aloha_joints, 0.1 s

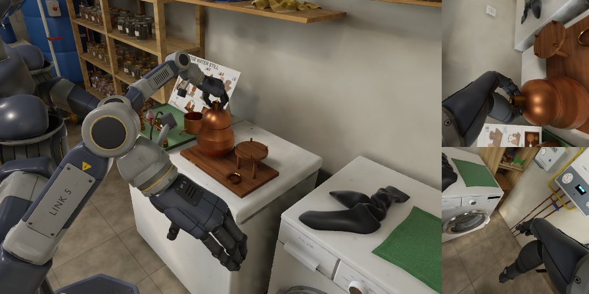R joints 102 79 -43 109 66 -106 34, 310 -529 316, 5 1 -100, 71 -70 3, 96, tips 15 -12 123, 21 106 124, 4 106 125, -13 107 122, -28 104 102. L joints -46 83 72 77 -53 -66 -77, 664 132 229, 31 37 -87, -80 60 -3, 22, tips 15 -26 125, 23 -63 126, 6 -63 125, -10 -43 56, -22 -42 51. Torso joints 600. Base. Camera 169 -837 712, 40 75 -53, 89 -46 2
[-0.808, 1.450, 1.257, 1.349, -0.919, -1.154, -1.336, 0.23, 0.015, -0.026, 0.125, 0.023, -0.063, 0.126, 0.006, -0.063, 0.125, -0.010, -0.043, 0.056, -0.022, -0.042, 0.051, 1.780, 1.383, -0.757, 1.897, 1.160, -1.853, 0.589, 1.00, 0.015, -0.012, 0.123, 0.021, 0.106, 0.124, 0.004, 0.106, 0.125, -0.013, 0.107, 0.122, -0.028, 0.104, 0.102, 0.600, 0.000, 0.000, 0.000]

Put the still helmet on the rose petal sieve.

[-0.802, 1.447, 1.260, 1.340, -0.918, -1.151, -1.335, 0.07, 0.018, -0.058, 0.113, 0.021, -0.047, 0.120, 0.006, -0.050, 0.120, -0.010, -0.043, 0.056, -0.022, -0.042, 0.051, 1.776, 1.385, -0.759, 1.896, 1.158, -1.853, 0.592, 1.00, 0.015, -0.012, 0.123, 0.021, 0.106, 0.124, 0.004, 0.106, 0.125, -0.013, 0.107, 0.122, -0.028, 0.104, 0.102, 0.600, 0.000, 0.000, 0.000]
